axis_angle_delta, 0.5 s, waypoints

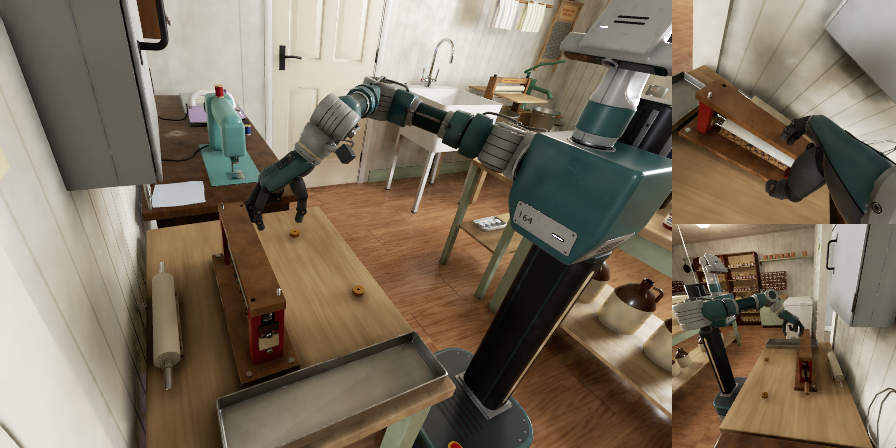R 594 -207 966, 0 0 -100, 100 -3 0, 64, tips 15 8 124, 24 87 125, 6 87 125, -10 40 66, -21 39 60. Base. Camera 765 343 1339, -40 -74 -55, -90 42 10

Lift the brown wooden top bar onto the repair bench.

position: 6.7 0.7 1.6; rotation: -0.02 -0.03 1.00 1.7; gripper: 7.6; thumb: 0.0 -0.7 0.0; index: 0.0 0.6 0.0; middle: 0.0 0.6 0.0; ring: 0.0 0.0 -0.1; little: 0.0 0.0 -0.1
base: 0.0 0.0 0.0
